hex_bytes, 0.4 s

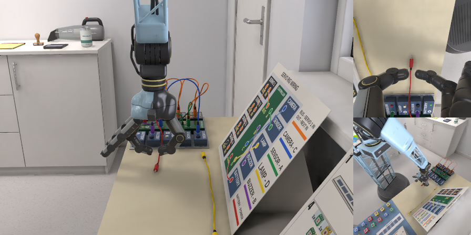R -64 416 906, -2 100 0, -100 -2 6, 13, tips 0 -19 158, 30 125 157, 0 17 160, -30 125 157. Base. Camera 463, -1 33 94, 100 2 0

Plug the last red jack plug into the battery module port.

80A7F69C87FF800820EAE800800800800800800800800800800800800800800800
